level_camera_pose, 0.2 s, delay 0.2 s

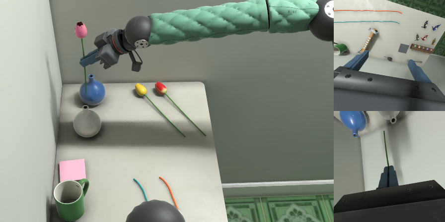R -197 997 1102, -78 62 8, -11 -1 -99, 2. L 10 848 355, 0 100 0, 7 0 -100, 110. Camera 1260, 3 74 68, 100 -4 0
R451749525422562508489499401002 L503712339500600500507500400110

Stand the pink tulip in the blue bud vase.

R451750546426564522474504403000
